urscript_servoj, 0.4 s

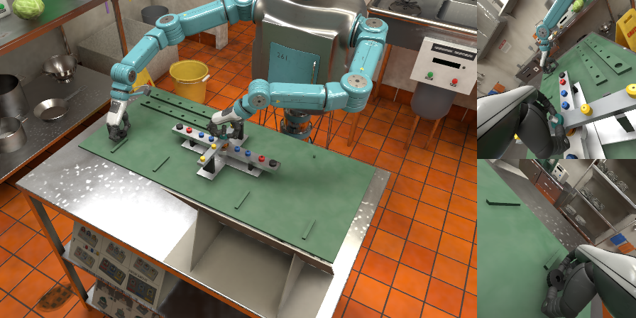R joints 76 51 -74 58 80 -45 -2, 643 -427 6, -1 0 -100, 99 13 -1, 17, tips 17 24 106, 18 67 107, 6 44 71. L joints 90 14 -85 77 84 -53 -6, 550 -56 90, 4 -1 -100, -38 92 -3, 10, tips 17 -29 106, 18 -64 108, 6 -45 63. Torso joints 308. Base. Camera 1410 473 978, -63 -34 -70, -49 87 1
servoj([1.3186, 0.8821, -1.2871, 1.0044, 1.4043, -0.7935, -0.0367]) # right
rq_move(211) # right
set_thumb([0.017, 0.024, 0.106]) # right
set_index([0.018, 0.067, 0.107]) # right
set_middle([0.006, 0.044, 0.071]) # right
servoj([1.5678, 0.2368, -1.4874, 1.3398, 1.4655, -0.9193, -0.0995]) # left
rq_move(227) # left
set_thumb([0.017, -0.029, 0.106]) # left
set_index([0.018, -0.064, 0.108]) # left
set_middle([0.006, -0.045, 0.063]) # left
set_torso([0.308])
set_base([0.000, 0.000, 0.0000])

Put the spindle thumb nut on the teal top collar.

servoj([1.3434, 0.9103, -1.2890, 1.0936, 1.3688, -0.8291, 0.0235]) # right
rq_move(252) # right
set_thumb([0.018, 0.035, 0.103]) # right
set_index([0.019, 0.056, 0.103]) # right
set_middle([0.006, 0.044, 0.067]) # right
servoj([1.5669, 0.2368, -1.4876, 1.3392, 1.4651, -0.9185, -0.0998]) # left
rq_move(228) # left
set_middle([0.006, -0.044, 0.063]) # left
